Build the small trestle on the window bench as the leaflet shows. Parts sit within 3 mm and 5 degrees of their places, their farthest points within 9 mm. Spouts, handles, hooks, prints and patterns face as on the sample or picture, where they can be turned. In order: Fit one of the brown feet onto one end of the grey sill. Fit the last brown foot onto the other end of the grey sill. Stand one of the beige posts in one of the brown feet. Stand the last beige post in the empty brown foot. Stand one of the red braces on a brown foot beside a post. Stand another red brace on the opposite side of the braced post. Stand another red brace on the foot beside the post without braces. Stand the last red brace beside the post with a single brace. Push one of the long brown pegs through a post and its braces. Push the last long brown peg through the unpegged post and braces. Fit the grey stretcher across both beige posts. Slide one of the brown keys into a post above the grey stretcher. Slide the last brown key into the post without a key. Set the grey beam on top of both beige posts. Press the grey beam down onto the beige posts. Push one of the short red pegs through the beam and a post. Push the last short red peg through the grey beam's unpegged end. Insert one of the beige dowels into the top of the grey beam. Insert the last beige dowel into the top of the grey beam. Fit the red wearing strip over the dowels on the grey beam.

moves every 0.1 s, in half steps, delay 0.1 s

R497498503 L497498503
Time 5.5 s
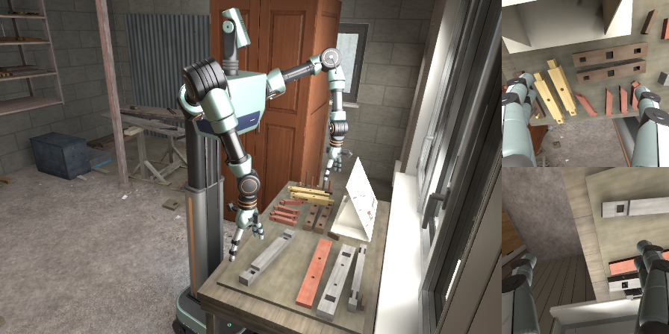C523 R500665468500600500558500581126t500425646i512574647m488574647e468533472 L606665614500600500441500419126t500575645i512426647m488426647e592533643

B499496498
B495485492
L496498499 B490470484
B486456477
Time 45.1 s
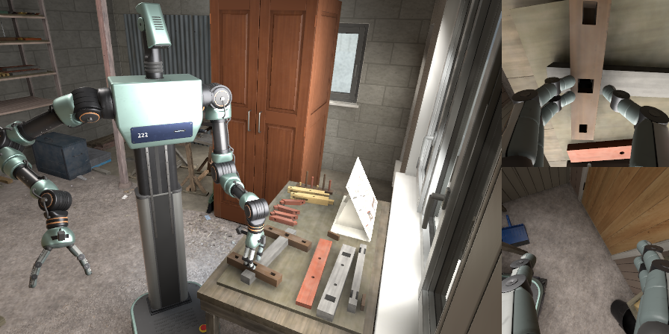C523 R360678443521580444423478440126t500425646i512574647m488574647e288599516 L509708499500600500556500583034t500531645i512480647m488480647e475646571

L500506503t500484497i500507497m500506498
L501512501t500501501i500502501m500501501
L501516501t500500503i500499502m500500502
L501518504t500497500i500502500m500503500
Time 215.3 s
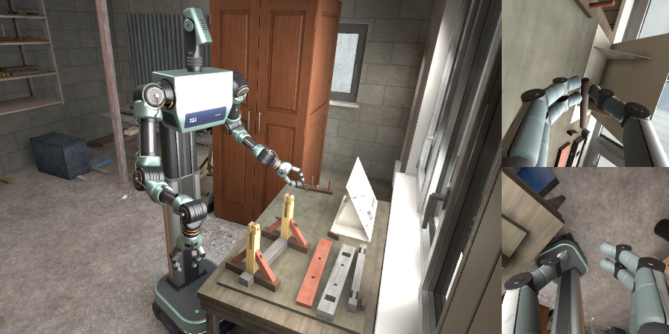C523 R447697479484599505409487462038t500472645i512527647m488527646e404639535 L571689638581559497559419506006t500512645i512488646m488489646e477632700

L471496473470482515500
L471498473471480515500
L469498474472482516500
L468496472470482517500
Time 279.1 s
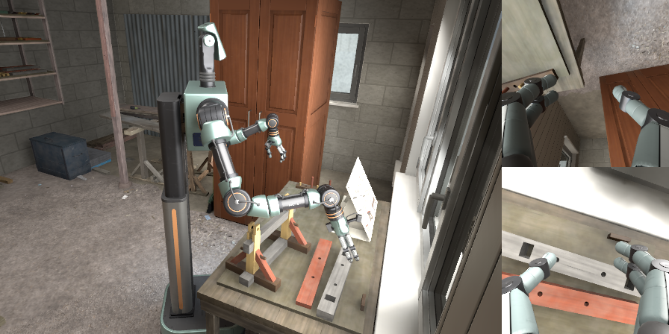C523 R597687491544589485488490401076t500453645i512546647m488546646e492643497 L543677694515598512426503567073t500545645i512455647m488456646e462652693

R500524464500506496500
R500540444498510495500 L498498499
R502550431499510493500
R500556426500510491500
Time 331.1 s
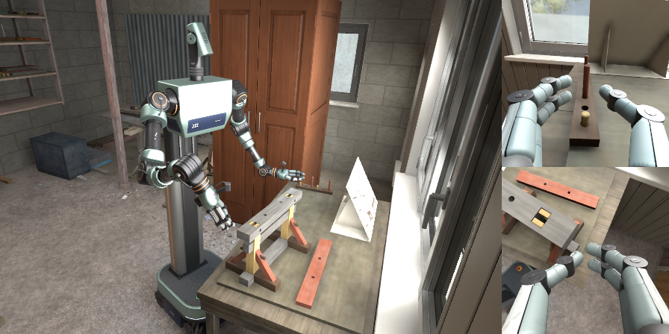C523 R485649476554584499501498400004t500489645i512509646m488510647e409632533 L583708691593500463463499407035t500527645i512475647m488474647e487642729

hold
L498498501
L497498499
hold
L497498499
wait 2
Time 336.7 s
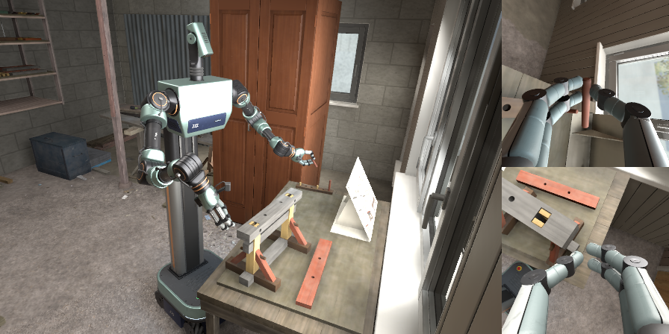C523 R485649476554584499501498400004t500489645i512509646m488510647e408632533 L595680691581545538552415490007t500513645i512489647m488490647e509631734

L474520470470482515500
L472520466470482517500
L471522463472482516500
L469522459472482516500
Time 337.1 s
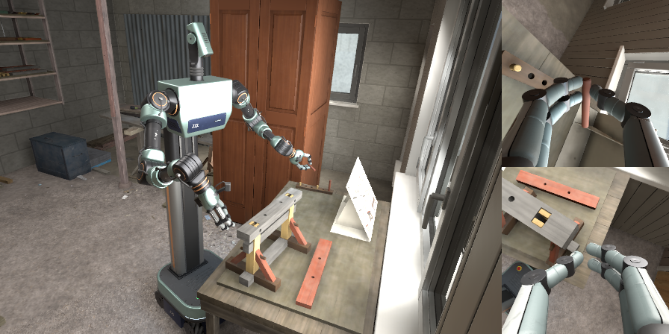C523 R485649476554584499501498400004t500489645i512509646m488510647e408632533 L589686684569563536561423517007t500513645i512489647m488490647e509636729

L468520455470482517500
L467520449470484517500
L466520447470484517500
L465520443469484520500
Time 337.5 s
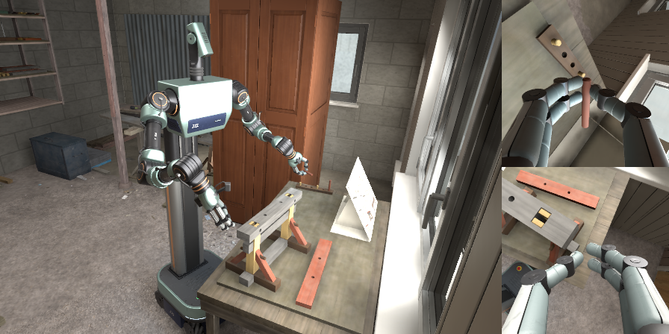C523 R485649475554584499501498400004t500489645i512509646m488510647e408632533 L582691673556578529566437541007t500513645i512489647m488490647e507642723

L464518442469484520500
L464516437472486521500
L463514435472488521500
L462512432470488522500
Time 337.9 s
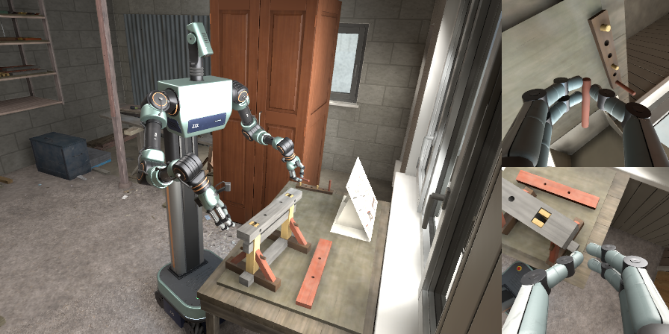C523 R485649475554584499501498400004t500489645i512509646m488510647e408632533 L574696659540590516568458560007t500513645i512489647m488490647e506647715

L461510430470486522500
L460506428470488522500
L459504426471490523500
L459502426471492523500
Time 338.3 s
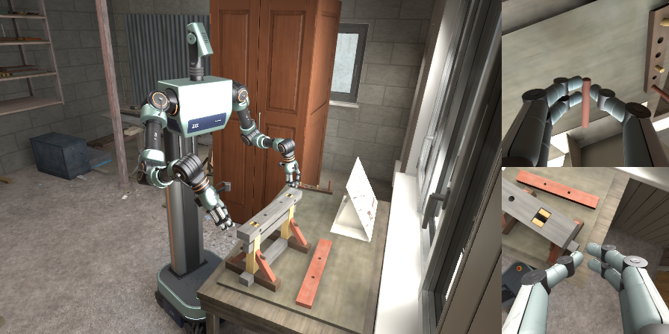C523 R485649475554584499501498400004t500489645i512509646m488510647e408632533 L566698643525597499567484573007t500513645i512489647m488490647e505652707

L460498422471492523500
L460494423471492523500
L458490422472492525500
L458488422472494525500i500508496m500509497
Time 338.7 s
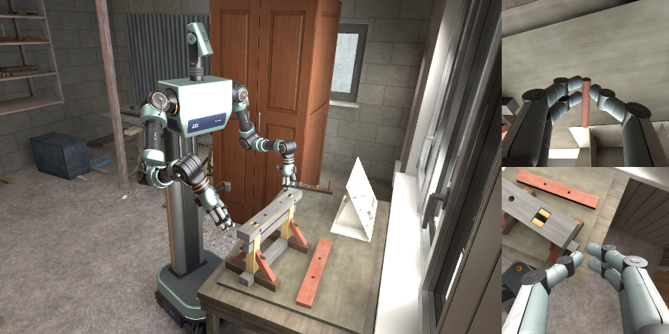C523 R485649475554584499501498400004t500489645i512509646m488510647e408632533 L557698626508597479563512577007t500513645i512489647m488490647e503655698

L458484422470496526500
L459480424470496526500
L459478426470496526500
L461474430472498525500
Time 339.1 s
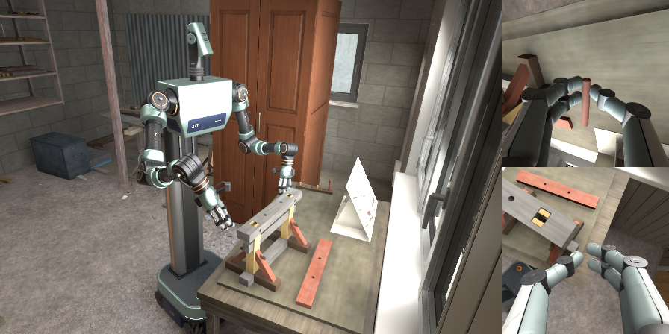C523 R485649475554584499501498400004t500489645i512509646m488510647e408632533 L547694608491591459555539574007t500513645i512489646m488490647e501657691

L459470430470500526500
L461468434472500525500
L462466436470502526500
L461464440472504525500
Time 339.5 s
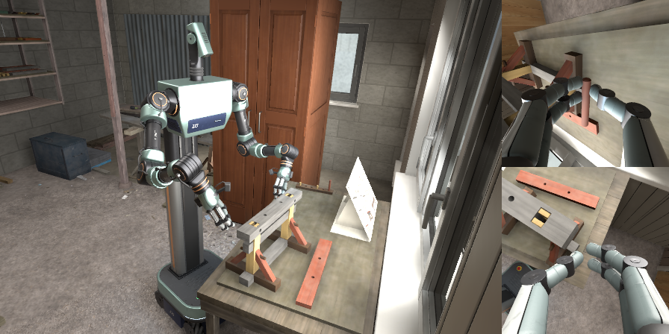C523 R485649475554584499501498400004t500489645i512509646m488510647e408632533 L538688592475576441544564563007t500513645i512489646m488490647e500658684

L463460444472504525500
L465458450472504525500
L465458454471506523500
L465454459469506524500
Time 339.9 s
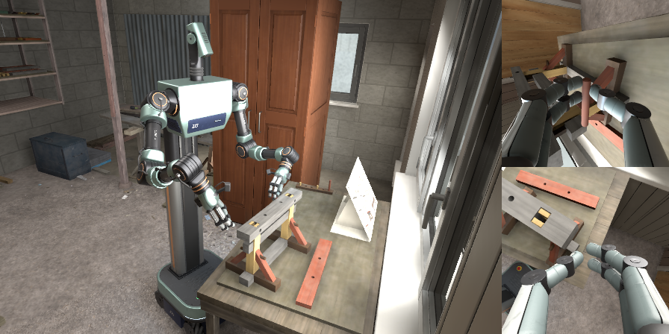C523 R485649475554584499501498400004t500489645i512509646m488510647e408632533 L530679580460556428532583546007t500513645i512489646m488490647e498659678

L467456464471508523500
L472460471475508522500
L479466476479508518500
L496476480486504513500
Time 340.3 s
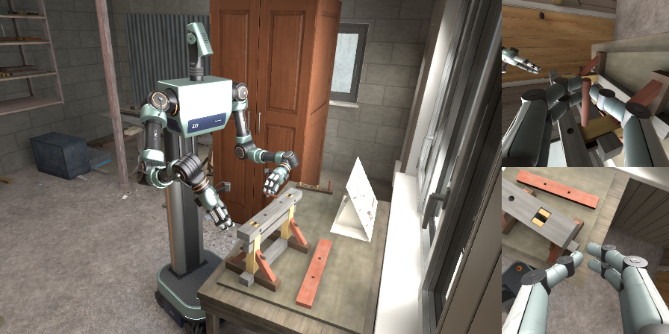C523 R485649475554584499501498400004t500489645i512509646m488510647e408632533 L523670572448533421519594527007t500513645i512489646m488490647e498659673

L512486482492502508500
L513494490
L506496498498500501500
hold
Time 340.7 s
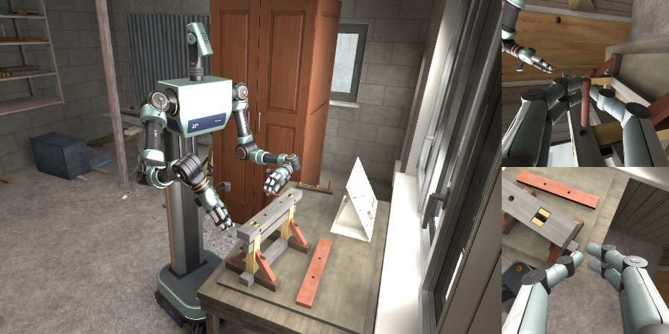C523 R485649475554584499501498400004t500489645i512509646m488510647e408632533 L525667568445526421515596522007t500513645i512489646m488490647e500658670

hold
hold
hold
L499500503t500488495i500507498m500509496
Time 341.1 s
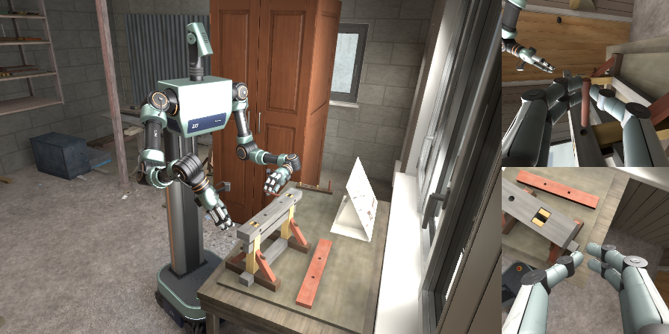C523 R485649475554584499501498400004t500489645i512509646m488510647e408632533 L525667568445526420515597521007t500513645i512489646m488490647e500658670

L500500504
hold
hold
hold
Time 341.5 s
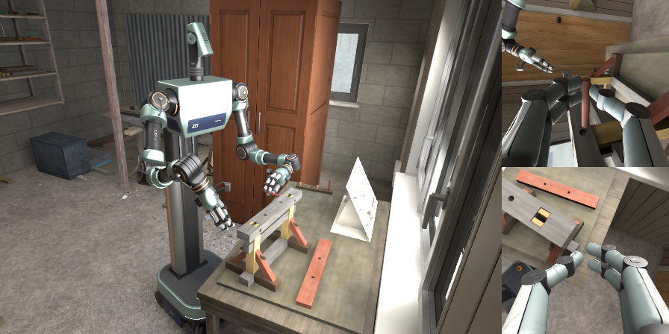C523 R485649475554584499501498400004t500489645i512509646m488510647e408632533 L525667568445526420515597521007t500513645i512489647m488490647e500658671

L503498501498502496500
L506498499497504493500
hold
hold
hold
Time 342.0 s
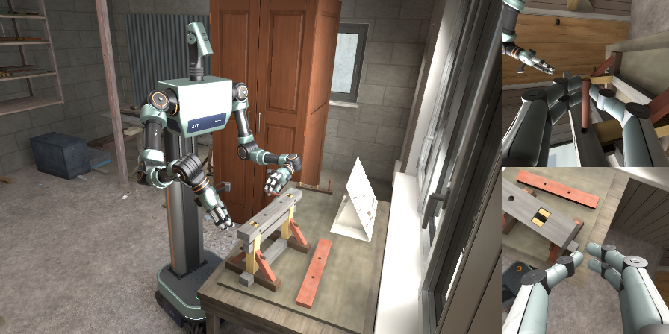C523 R485649475554584499501498400004t500489645i512509646m488510647e408632533 L526667568445527421518596520007t500513645i512489647m488490647e501658670

L499498503
hold
L505498502
L511498500498500501500
L510498498
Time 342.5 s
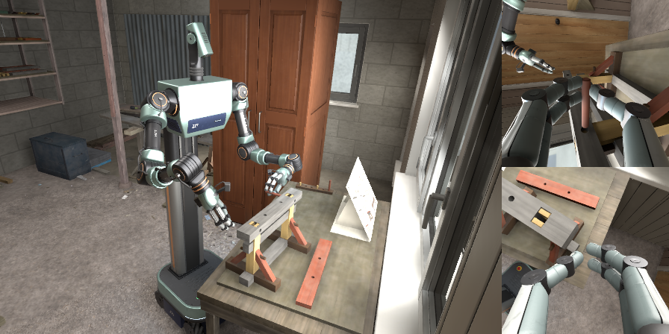C523 R485649475554584499501498400004t500489645i512509646m488510647e408632533 L527667568445526421518596519007t500513645i512489647m488490647e502658670

L506498498
L503498497
L500498496
L502498495
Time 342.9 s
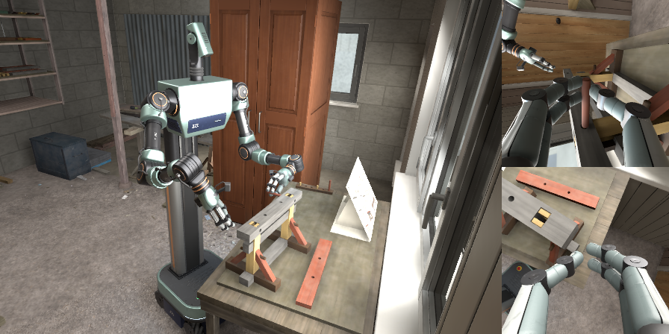C523 R485649475554584499501498400004t500489645i512509646m488510647e408632533 L528667566444526421518597519007t500513645i512489647m488490647e503657668

L505498496
L507500497
L507500497
hold
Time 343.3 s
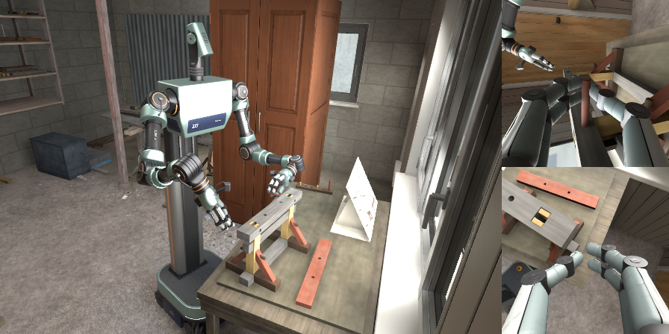C523 R485649475554584499501498400004t500489645i512509646m488510647e408632533 L529668565444526421518597519007t500513645i512489647m488490647e504657667

hold
L499498503
hold
L501498502
L506498498
L513498494
